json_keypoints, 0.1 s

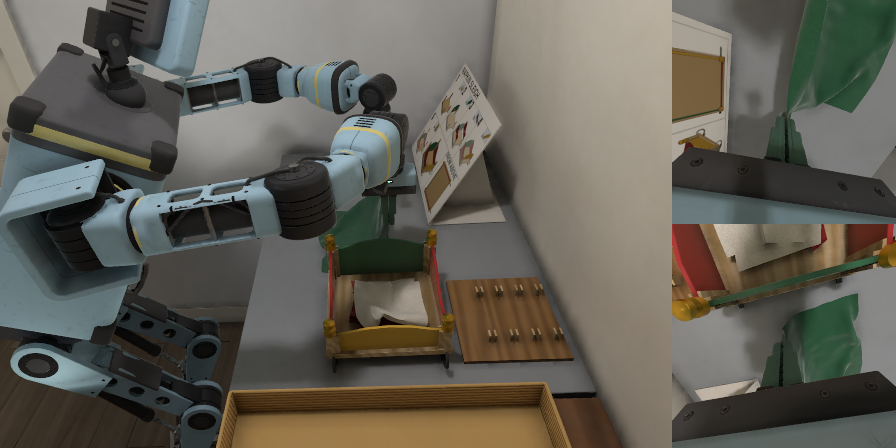R 601 -82 885, 0 0 -100, -98 22 0, 2. L 646 146 873, 1 1 -100, -98 22 -1, 2. Base. Camera 351 -964 1527, 12 81 -58, 98 -20 -7
{"right": {"points": [601.1, -81.4, 1004.7, 612.0, -84.4, 884.8, 590.8, -79.6, 884.7]}, "left": {"points": [644.8, 145.1, 992.9, 635.0, 148.1, 872.8, 656.3, 143.3, 873.0]}, "base": [0.0, 0.0, 0.000]}

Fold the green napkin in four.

{"right": {"points": [586.7, -78.0, 1004.7, 600.2, -81.5, 885.1, 580.7, -77.1, 884.5]}, "left": {"points": [635.8, 147.4, 991.8, 625.5, 149.8, 871.8, 645.8, 145.1, 871.8]}}
